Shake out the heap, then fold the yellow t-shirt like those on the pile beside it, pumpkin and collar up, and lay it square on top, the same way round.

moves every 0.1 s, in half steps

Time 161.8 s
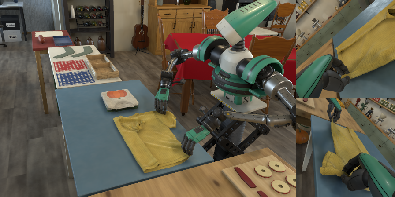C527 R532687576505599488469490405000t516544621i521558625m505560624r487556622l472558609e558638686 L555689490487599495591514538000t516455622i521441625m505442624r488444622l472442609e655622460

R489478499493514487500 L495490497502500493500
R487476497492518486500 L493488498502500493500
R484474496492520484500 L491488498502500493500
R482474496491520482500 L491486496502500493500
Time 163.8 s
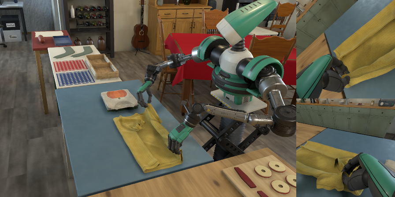C527 R506672566532581451411507455000t515544621i521558625m505560624r487556622l472558609e551644676 L540683484514599506591485538000t516456622i521441624m505442624r488444622l472442609e636627461

R469510485515524494500 L481508492502500493500
R472514487515524494500 L481508492504500493500
R472516487515524496500 L481510492504500491500
R474520488515522496500 L484510494502500491500
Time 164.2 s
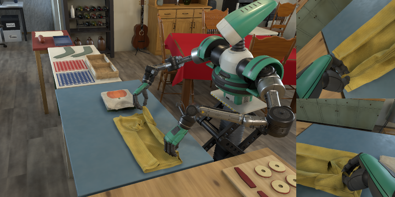C527 R500675563527585455405515472000t515544621i521558625m505560624r487556622l472558609e547647668 L536685483520598508590479537000t516456622i521441624m505442624r488444622l472442609e631629462

R476522488515522494500e479502460 L484512496502500493500
R477522490515524494500 L486512493502500493500
R479524491515524494500t502511496 L488514493504500493500
R483526492515522494500 L489514497504500491500
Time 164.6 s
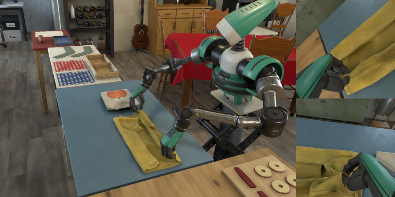C527 R495680561524588460403522489000t515544621i521558625m505560624r487556622l472558609e544647660 L534687482525596510589473536000t516456622i521441624m505442624r488444622l472442609e626630463

R485526491515522494500 L491514496502500491500e477500506
R488526493515522496500i500490497m500497499r500499500l500499500 L491514498502500493500
R488522495514520496500 L493512496503500495500
R493518496510514497500m500496499 L493510498503500495500
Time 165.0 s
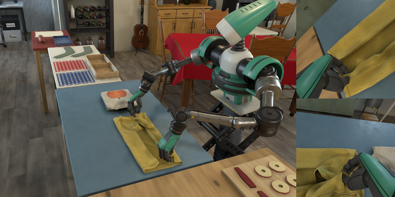C527 R492686560522591466403525507000t515545622i521558625m505560625r487555622l472558609e542649652 L532690481531594512587467536000t516456622i521441624m505442624r488444622l472442609e622631465

R496510499t502512495
R500504500502502499500l500499500
Rr500499500
hold
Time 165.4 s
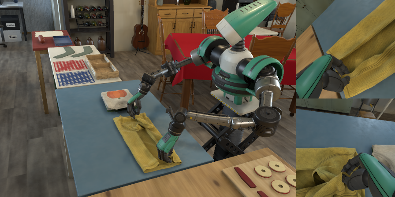C527 R492687560521592467404526510000t515544622i522558625m505560625r487555622l472557609e541649651 L531691481532594513587466536000t516456622i521441624m505442624r488444622l472442609e621631465

R500498500
hold
R500498500500502500500
R500496500501506498500
R500494500503512495500
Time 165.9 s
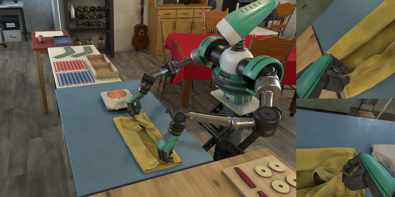C527 R491687560521592467404526511000t515544622i522558625m505560625r487554622l472556609e541649650 L531691481532594513587466536000t516456622i521441624m505442624r488444622l472442609e621631465

R499492498506520492500 L500500500
R501490498510526489500
R501490498510528489500
R499492498510528489500m500496498 L500502500
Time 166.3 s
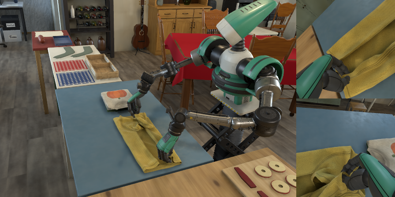C527 R492685559522592468410532529000t515544622i522558625m505560625r487554622l472556609e540648644 L531691481532594513587466536000t516456622i521441624m505442624r488444622l472442609e621631465

R499494498509528485500
R499496498508526483500 L498500501501500498500
R497502497506526484500 L498500501503500495500
R497506497506526482500 L498500501502500493500
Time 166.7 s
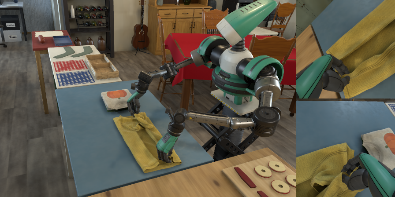C527 R491685559526591469421539547000t515544622i522558625m505559624r487554622l472556609e538647637 L531691481533593514586464535000t516456622i521441624m505442624r488444622l472442609e620631465

R495506497505526480500 L498502499502500493500
R496506499506524482500
R498506499505518486500 L498502499501500496500
R499504498501514489500 L500500500
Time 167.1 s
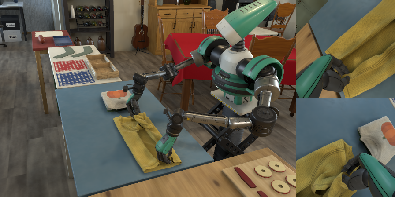C527 R491686558532589467435546561000t514545622i522558625m505559624r487554622l472556609e538646630 L531692480537592515585460535000t516456622i521441624m505442624r488444622l472442609e618631466

hold
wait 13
R500500500
hold
hold
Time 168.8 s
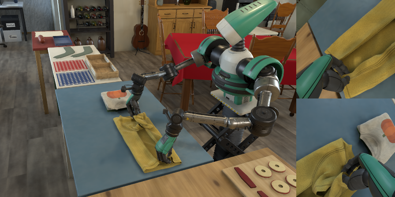C527 R491686558533588466438547563000t514545622i522558625m505559624r487554622l472556609e538646629 L531692481537592515585460535000t516456622i521441624m505442624r488444622l472442609e618631466

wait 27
R500500500505500503500 L500500500501500502500
R502500499508500506500t502510496i499491497m500497499e497492497 L498500499
R503500497508500508500t502505498i499494497m500498499r500502500l500502500 L498498499499500504500t501494498i500506498m500501500r500499500l500499500
R503500497508500508500t501495501i499499499m499500500r500505500l500505500 L498498501498500507500t500505501i500501500m499498501r500496500l500495500
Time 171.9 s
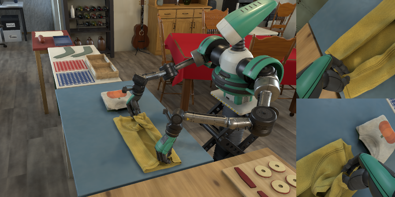C527 R491687558530591470437542565000t514545622i522558625m505560624r487555622l472557609e537645628 L530692480536592515585461535000t516456622i521441624m505442624r488444622l472442609e618631466

R503502495508500508500t501486503i499505500m499504501r500509500l501507500 L498498501498500507500t499513503i500497501m499496502r500493500l500493500
R501500496508498508500t501487503i500504501m500502501r500506500l500506500 L498498499498500507500t499513503r500495500
R500500494508498508500t500487502i500508501m500506501r500508500l500508500 L498498499496500509500t499512502i500494501m500495501r500494500l500494500
R502498493508498508500t500496500i500502500m500502500r500502500l500503500 L498500499496500509500t500504500i500498500m500498500r500498500l500498500
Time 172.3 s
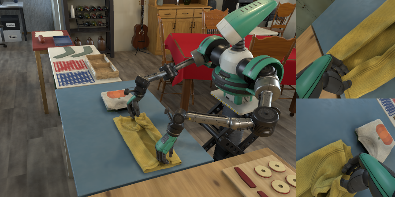C527 R491687557525594475434535567017t515531625i521563626m504563625r487563622l472565609e537645626 L530692480531594513587467536016t515469625i521438625m504437626r487437622l473435609e620631466

R503500495508498508500t500494500i500506500m500506500r500506500l500506500 L496498499496500509500t500505500i500495500m500495500r500495500l500496500
R503500495508496508500t500499500i500501500m500501500r500501500l500501500 L496498499498500509500t500501500i500499500m500499500r500499500l500499500
R501500496508498508500t500494500i500506500m500506500r500506500l500506500 L498498499496500509500t500505500i500495500m500495500r500495500l500495500
R503500495508498508500t500495500l500505500 L498498499496500507500
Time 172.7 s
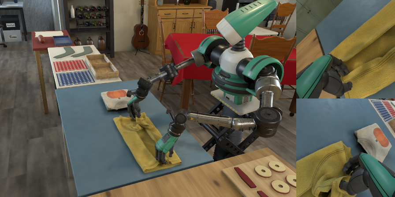C527 R491687556519596482431527567026t515527625i521567625m504567625r487568622l473570609e537644624 L529692480525596510589473536023t515472624i521434625m504434626r487433622l473431609e622631465

Ri500504500
L501500502501500502500
hold
hold
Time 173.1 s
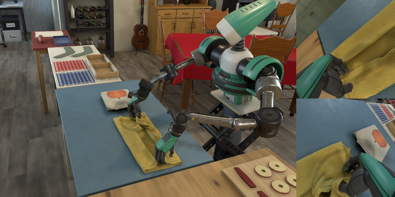C527 R491687556517597484430524567034t515523625i521571625m504571625r487571622l473574609e537644624 L528692480522597510590476537029t515475624i521431625m504431626r487430622l473428609e623632465

R494498491501496502500m500501500r500501500 L495496497499500502500t500501500i500499500m500499500r500499500l500499500
R487498483503492505500t500499500i500501500l500501500 L488496495496500507500t500502500i500498500m500498500r500498500l500498500
R483496474506488509500 L483494492495500512500t500503500i500497500r500498500l500498500
R480496472509486512500t500498500i500502500m500501500r500501500l500501500 L481492492493500514500m500498500r500498500l500498500
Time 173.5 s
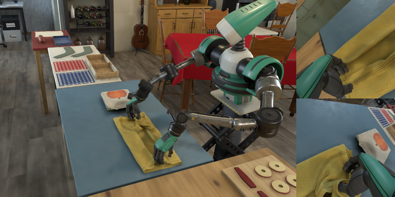C527 R489687553515598487426520564035t515522624i521572625m504572625r487572622l473575609e537642620 L526691479518598508591480537033t514477624i521429625m504429626r487428622l473427609e623632465

R475496469509484512500m500501500l500501500 L481488492495500514500t501502500i500498500m500498500r500498500l500498500
R472494470507482511500t500498500i500502500m500502500r500502500l500502500 L480484493495500512500t501502500i500498500m500498500r500498500l500498500
R473492474506480509500 L481482492494500510500t500502500i500498500m500498500r500498500l500498500
R476488477504480509500t500498500m500502500r500502500 L481478492496500509500t500502500i500498500m500498500r500498500l500498500
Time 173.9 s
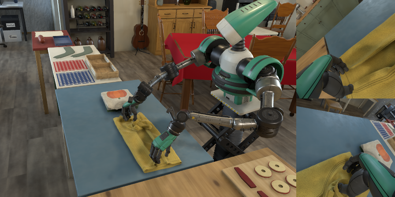C527 R484686548510599493418512556038t515520624i521574625m504573625r487574622l473576609e537639614 L522689477511599504592488537037t515479624i521427625m504427626r487426622l473425609e623632465

R481480484503482510500i500501500l500501500 L488474495500502508500
R487472491500482508500l500501500 L497468497502506508500t500502500i500499500l500499500
R496468499498480507500 L504462499502510508500
R501464504496480507500t500499500i500501500m500501500r500501500l500501500e485492539 L508460498502512508500i500499500m500499500r500499500l500499500
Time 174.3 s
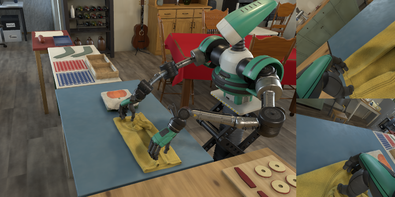C527 R480681545504600496410506543041t515519624i521575625m504575625r487575622l473577609e536637615 L520682476504600504594495534041t515481624i521425625m504425626r487425622l473423609e625630464

R502462508496480507500 L510458499503512505500e522478488
R503460510496482507500t500499500i500501500l500501500 L510458499505510505500t500501500i500499500r500499500l500499500
R503462510495482505500 L510458499506510507500
R504464507495482505500 L510462499506510507500
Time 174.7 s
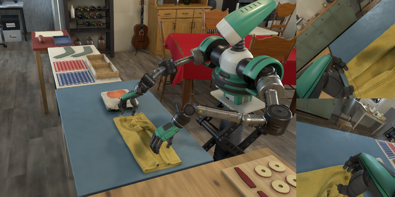C527 R480674546500600493405502532043t515518624i521576625m504576625r487576622l473578609e534635623 L522675476501600506596497527042t515482624i521424625m504424626r487424622l473422609e629626462

R503468505497484505500 L508468500503510505500
R503474503499488502500 L506474500503508503500
L504484501
L502494499
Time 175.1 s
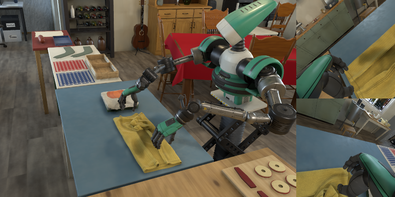C527 R481668547498600492402500522043t515518624i521576625m504576625r487576622l473578609e533634627 L524668476498600509598500521043t515482624i521424625m504424626r487424622l473422609e632625461

R500498500
hold
hold
hold
B501500500
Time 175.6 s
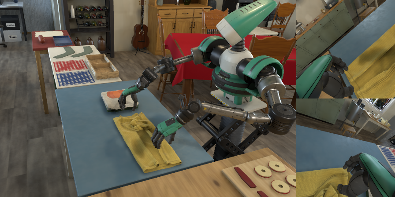C527 R481668547499600492403500522043t515518624i521576625m504576625r487576622l473578609e533634627 L524668476498600509598500521043t515482624i521424625m504424626r487424622l473422609e632625461

B507499500
B516498501
B524498501
R492506500500500500500 B530498501
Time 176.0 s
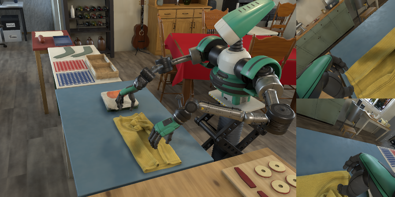C527 R476668546498600491402500522043t515518624i521576625m504576625r487576622l473578609e527634625 L519668474498600509598500521043t515482624i521424625m504424626r487424622l473422609e627625459

R496504499 B533497501
B533497502
B531497501
B526498501
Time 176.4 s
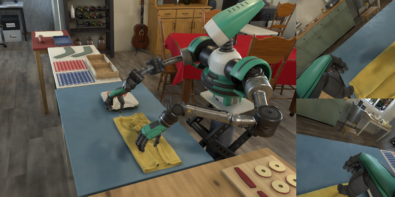C527 R464669541498600491402500522043t515518624i521576625m504576625r487576622l473578609e514635621 L507669470498600509598500522043t515482624i521424625m504424626r487424622l473422609e614625455

B519498501
B511499501
hold
hold
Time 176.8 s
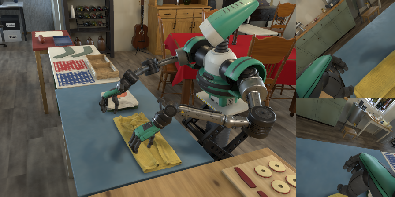C527 R457669539498600492402500521043t515518624i521576625m504576625r487576622l473578609e509635619 L501669468498600509598500522043t515482624i521424625m504424626r487424622l473422609e610625454

hold
hold
hold
R513500493500492500500i500501500m500501500r500501500l500501500 L500500500500504500500m500499499r500499500l500499500
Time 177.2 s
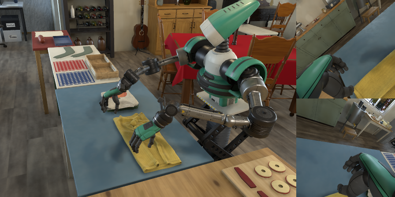C527 R458669539498600491402500521043t515518624i521576625m504576625r487576622l473578609e509635619 L501668468498600509598500522043t515482624i521424625m504424626r487424622l473422609e610625454

R528496487502484499500t500499500 L502500499498510501500t500501500i500499500
R540496479502474501500 L502500499498516501500
R547496475502466501500 L501502498498520501500
R551498472502462501500 L501502498498522501500
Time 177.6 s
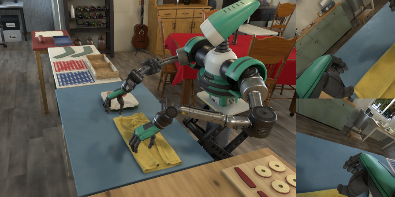C527 R464668536499600492400499508044t514517624i521577625m504577626r487577622l473579609e509635621 L501669468499600508599500514044t515483624i521423625m504424625r487423622l473421609e610625454

R552498470502462499500 L501502498496522501500
R554498469502462499500 L501502498496522501500
R556496471502462501500t501499500i500501500m500501500r500501500l500501500 L501502498498522501500t500501500i500499500m500499500r500499500l500499500
R555496471502462501500e499496502 L501502498498522501500
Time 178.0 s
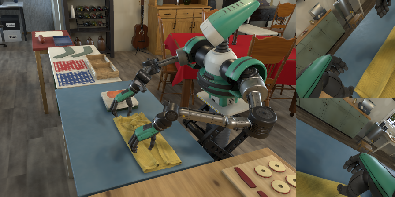C527 R476668529500600494403499477045t515517624i521577625m504577626r487577622l473579609e510637622 L502670467500600505600501496045t515483624i521423625m504423625r487423622l473421610e610625454

R555496471504464501500 L502502499496522501500
R554496469502462499500 L501502498496522501500
R554496469502462499500t500499500r500501500 L501502498498522501500l500499500
R554496469502462499500 L501504498498522501500
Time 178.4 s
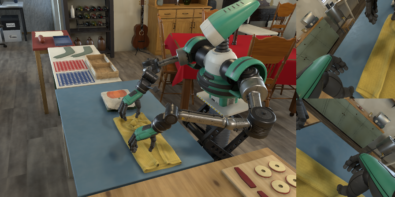C527 R487667523501600497412499452046t515516624i521577625m504578626r487578622l473580609e510636621 L502670466500600503598501480046t515484624i521422625m503423625r487422622l473420610e609626454

R554496469502462501500i500501500l500501500 L502504499498522501500t500501500m501499500r500499500
R554496469502462501500 L501502498496522499500
R554496469502462501500 L501502498496524499500
R554500469502464499500 L501502498498524501500
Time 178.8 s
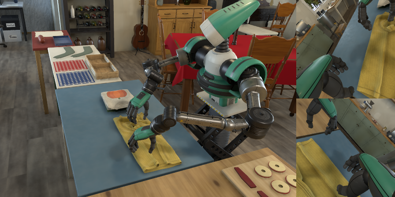C527 R498666517500600499428499430047t515516624i521578625m504578626r487578622l473581609e510636619 L502671466500600501593500464047t515484624i521422625m504422625r487421622l473419610e607626454

R555504465502464499500e501496481 L502506499498522501500
R554508461502462499500 L502508499498522501500
R550512456500462500500 L504510499500524500500
R552518453500462500500 L504510499500524500500
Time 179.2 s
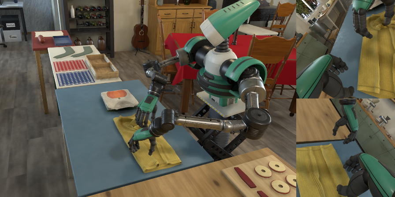C527 R509668509500600501449501414047t515516624i521578625m504578626r487578622l473581609e511636614 L503672466500600500586500449047t515485624i521422625m504422625r487421622l473419610e605628455

R551518451498462501500 L504510499500524500500
R551518449498462501500 L504512501500526500500
R551520449499464498500 L506512500500526500500
R551520451500464500500 L504512501500524500500
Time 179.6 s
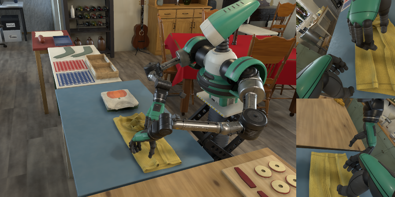C527 R520672499500600501474501403047t515516624i521578625m504578626r487578622l473581609e513638606 L503675466500600500576500434047t515485624i521422625m504422625r487421622l473419610e602629456

R551518451498462501500 L504512499500524500500
R549518452498462501500 L504512499500524500500
R549518452500462500500 L504512501500524500500e483500505
R549518452500462500500e520490451 L504512501500524500500e481498505
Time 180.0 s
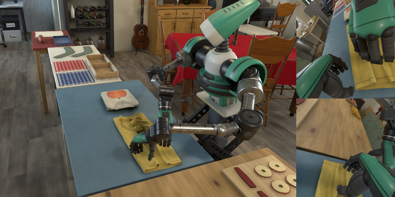C527 R530676489500600501501501400047t515516624i521578625m504578626r487578622l473581609e518638596 L504678466500600500563500422047t515485624i521422625m504422625r487421622l473419610e599630457

R548516454498464499500e517476454 L504510499500524500500
R539514461498472499500e512470460 L504508499500520500500
R531510469498480501500e512474466 L502506501500514500500
R518506483498488501500e508486481 L502506501500508500500
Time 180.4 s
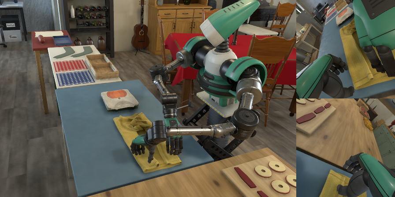C527 R539680481500600501523501403047t515516624i521578625m504578626r487578622l473581609e521633587 L505680466500600500552500414047t515485624i521422625m504422625r487421622l473419610e596631459

Re502494493 L500500500
hold
hold
hold
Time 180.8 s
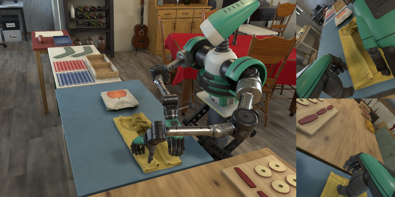C527 R540680480500600500525500403047t515516624i521578625m504578626r487578622l473581609e521632586 L505680465500600500550500414047t515485624i521422625m504422625r487421622l473419610e595631459

hold
R498498501
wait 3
R501510498506502500500 L504510499504500501500
R503522495513502503500e513486478 L508520498507502504500
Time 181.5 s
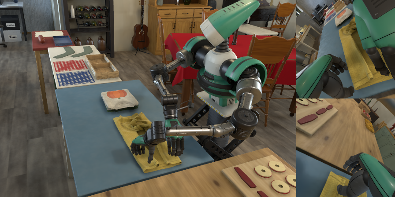C527 R539680480500600501524501403047t515516624i521578625m504578626r487578622l473581609e522632586 L505680466500600501550501414047t515485624i521422625m504422625r487421622l473419610e595631459

R505532495518504506500e520484466 L510532497512504507500
R502536493520506507500e527488462 L509536496515504509500
R503540495518504504500 L508540498512504505500
R501540498509502502500 L504538499507502502500
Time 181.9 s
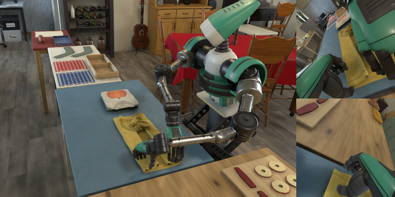C527 R540688479497599514521515403047t515516624i521578625m504578626r487578622l473581609e527630579 L507688465495599509548511413047t515485624i521422625m504422625r487421622l473419610e597635460

R501536502 L502534501
R501528502 L501528502
R500514500
R500504500500500500500 L500504500
